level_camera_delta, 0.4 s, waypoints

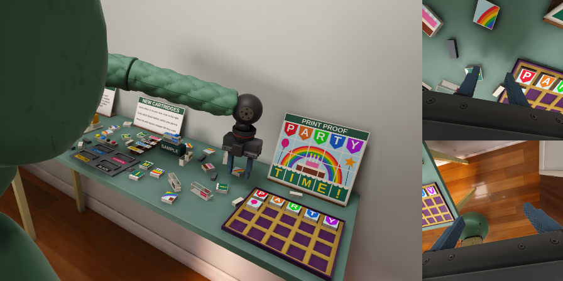R 587 217 392, 0 100 0, 85 0 -53, 110. L 119 449 737, 0 100 -1, 89 0 -45, 47. Base. Camera 511, 3 42 91, 100 -7 0

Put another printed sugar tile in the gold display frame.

R500500499 L429493638500486500500 B500500500
